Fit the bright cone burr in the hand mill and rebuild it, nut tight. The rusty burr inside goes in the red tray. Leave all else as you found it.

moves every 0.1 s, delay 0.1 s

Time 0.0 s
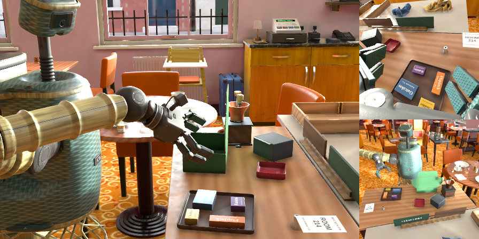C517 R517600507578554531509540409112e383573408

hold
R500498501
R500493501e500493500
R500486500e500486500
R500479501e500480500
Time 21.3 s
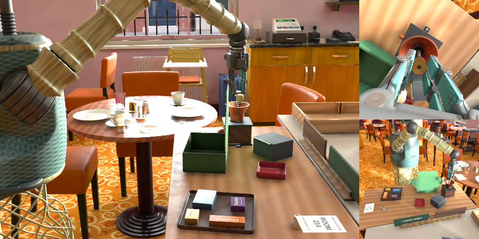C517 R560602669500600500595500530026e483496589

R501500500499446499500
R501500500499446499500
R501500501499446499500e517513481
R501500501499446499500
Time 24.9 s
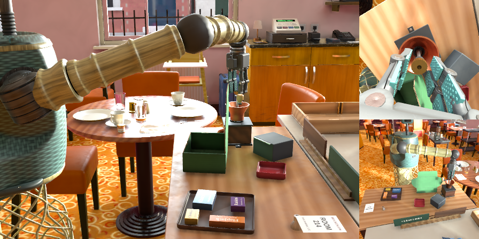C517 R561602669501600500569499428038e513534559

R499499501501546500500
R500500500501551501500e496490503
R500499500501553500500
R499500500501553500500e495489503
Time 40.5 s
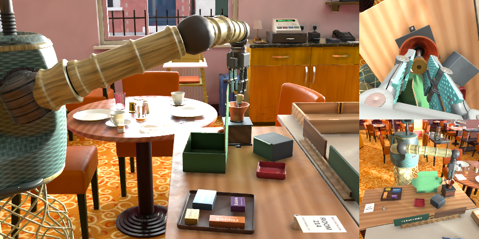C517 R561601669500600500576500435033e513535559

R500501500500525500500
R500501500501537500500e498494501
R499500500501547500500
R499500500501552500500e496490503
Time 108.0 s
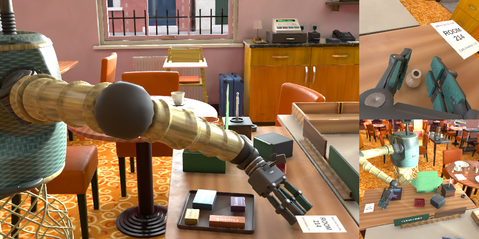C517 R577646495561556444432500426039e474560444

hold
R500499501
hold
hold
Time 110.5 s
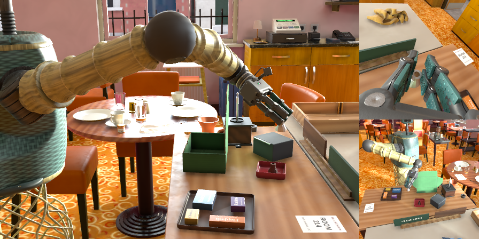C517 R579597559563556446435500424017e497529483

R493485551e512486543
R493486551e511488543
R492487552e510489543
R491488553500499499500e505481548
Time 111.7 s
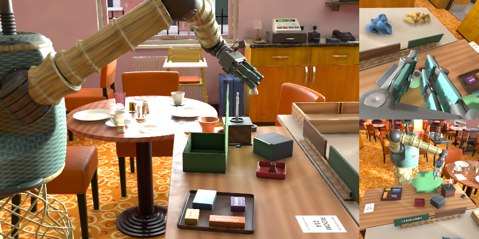C517 R569584627564556447436500423017e503510546

R487498552e486491552
R486496553500498500500e489499549
R487498553e492507545
R488501550e493510544
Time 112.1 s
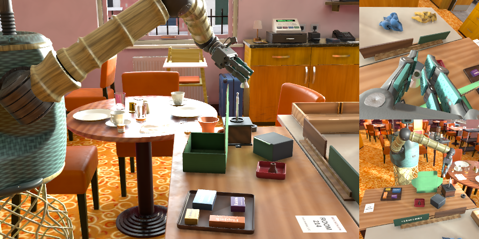C517 R564583650564556448437500422017e499508568

R489508545500499499500e494512540
R490513537e496514533
R494517522
R499515507501499500500
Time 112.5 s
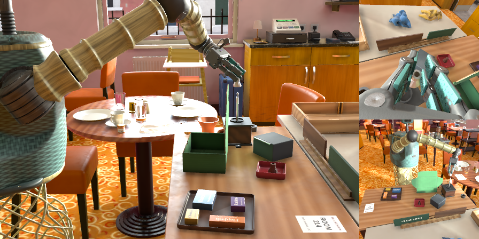C517 R560587668565555448437500422017e496513586

R500508500
hold
R499499500
hold
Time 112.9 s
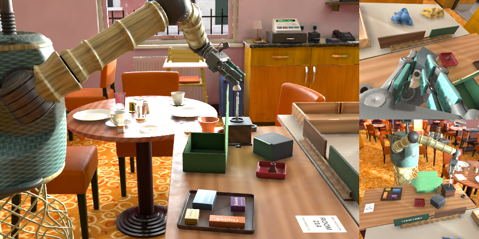C517 R560591668565556449438501422017e497515588

hold
hold
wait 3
R501503500
R502506500
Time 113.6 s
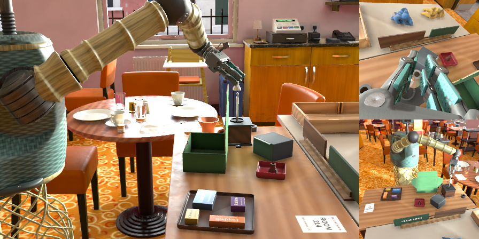C517 R560591668565556449438501422017e497515588

R501508500
R500508500
R500510500
R500513500e504509502
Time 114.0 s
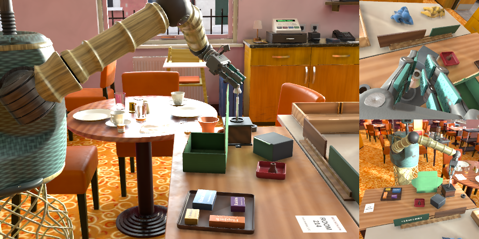C517 R561594668565556449438501422017e497516589

R500516500e505511502
R500519500e504510503
R499523500e504511505
R499529500e505515506
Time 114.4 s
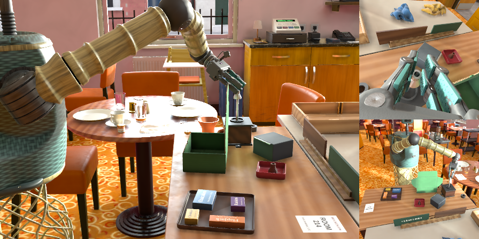C517 R561601668565556449438501422017e499520590

R499533500e506518506
R499532500e506519506
R499530499e505517506
R499527499e504515506
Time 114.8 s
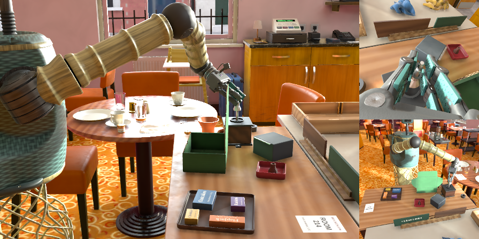C517 R561614668565556449438501422017e501527592

R499520499e503512505
R499513500e502508503
R499508500e501505502
R499507500e501505502
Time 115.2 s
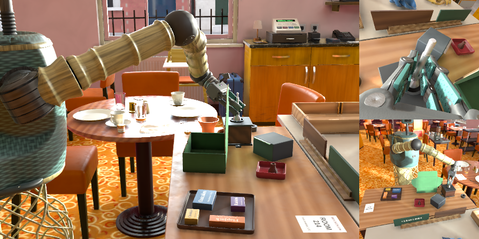C517 R561623668565556449438501422017e503532594

hold
hold
R499506499
R499507499
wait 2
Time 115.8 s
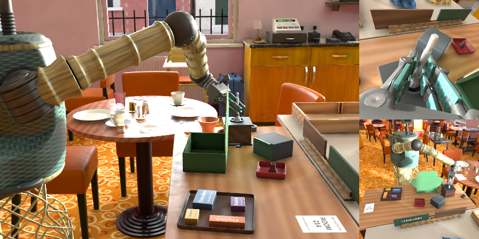C517 R561624668566555449438501422017e503533595

R499504499
R499502499500500501522
R499501499
hold
hold
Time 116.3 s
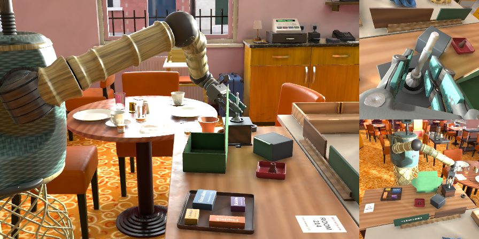C517 R561625668565556449438500422040e503533594

R500498501
R500494501
R499486500
R499473499e497485494
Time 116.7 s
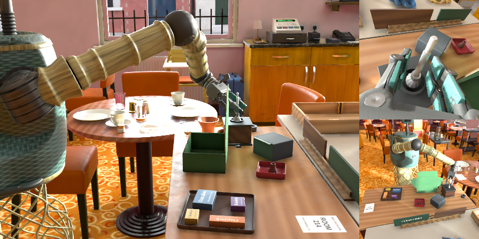C517 R561623668565556449438500422039e502532594

R499460500e496480491
R499452500e493475491
R500449501e491474491
R504451507500498500500e491478495
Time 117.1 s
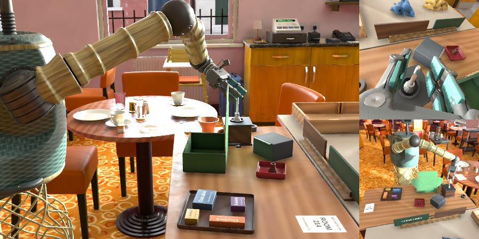C517 R560606668565556449438500421039e500524591

R510458515500494499527e491483501
R519476529499489499500e493496510
R525493540499485500500e497510518
R528504546500484500500e499517520
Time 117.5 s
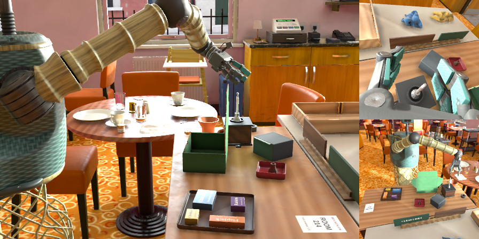C517 R566591677571556456447500415066e497517591

R529506546500483499500e500519519
R527511542500481499500e501519515
R523519537500480499500e504519509
R518530528500481499500e508519501
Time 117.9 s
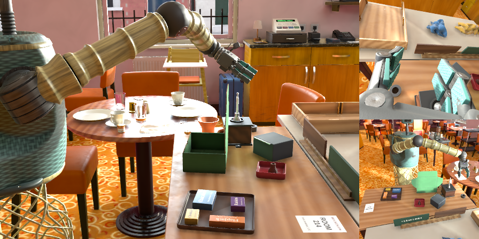C517 R579595695579556475470500405066e497525600

R512539520501481499500e511517494
R506548511501481500500e514517487
R502552505500482500500e515518484
R501556501500485500500e514521487
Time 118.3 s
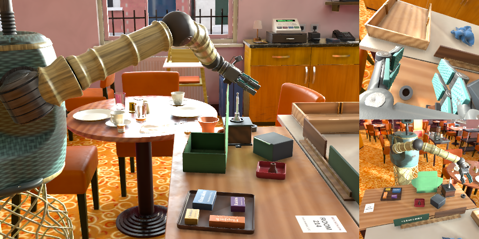C517 R583612703583556497496500400066e500533599

R500555501500488500500e511523493
R499552500e508526500
R499544500e505525504
R500532500
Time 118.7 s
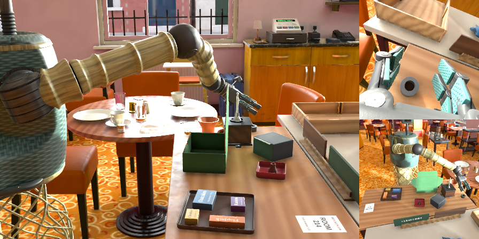C517 R583634703583556508510500400066e505543596

R500520500500499500500
R499508500
hold
hold
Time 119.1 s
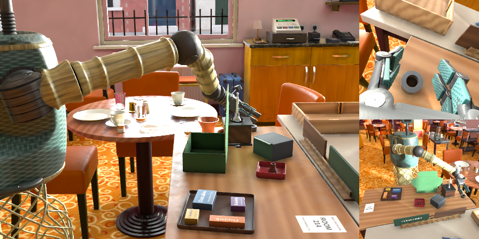C517 R583641703583556508510500401066e506549598

R500500500
hold
R500505500
R500510500
R500515500e502512501
R500516500
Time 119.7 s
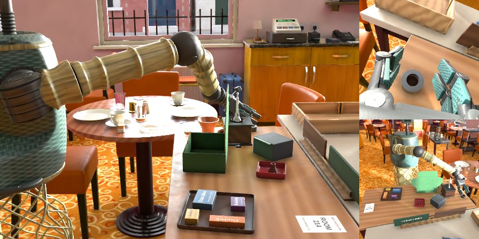C517 R583644703583556508510500401066e506550599

R500515500
R500511500
R499507500
hold
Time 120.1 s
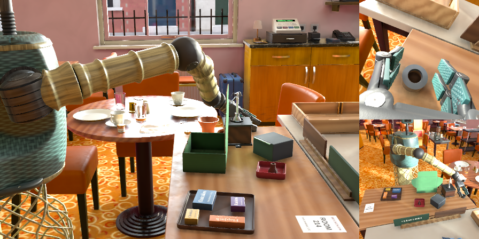C517 R583650703583556508510500401066e506554600

hold
R500499500500500500472
hold
hold
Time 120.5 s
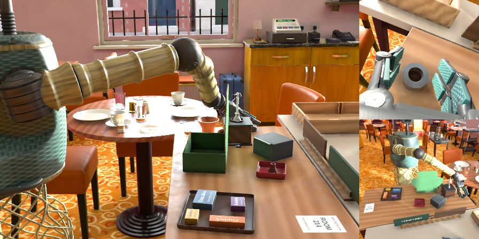C517 R583651703583556508510500401064e506555600

hold
hold
hold
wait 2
R499494500
